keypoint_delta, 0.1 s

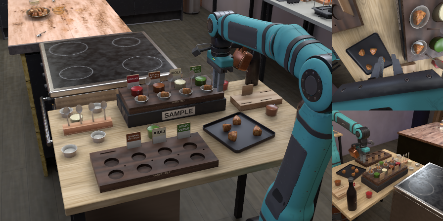R 180 631 1274, -1 100 -2, -33 2 94, 23. Camera 1587, 0 50 87, 100 0 0

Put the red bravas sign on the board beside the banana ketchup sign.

R542501550503500501503500501
